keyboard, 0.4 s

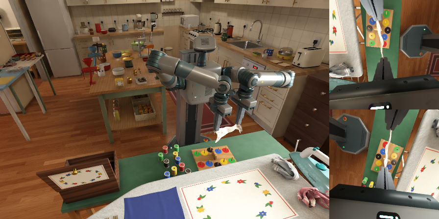R 263 616 764, 1 100 0, 36 0 -93, 2. L 398 615 817, 0 100 0, -37 0 93, 2. Base. Camera 1633, -2 54 84, 100 3 0

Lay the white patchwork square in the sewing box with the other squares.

R> a20 w1 e5 x1 L> a16 s11 e5 x2
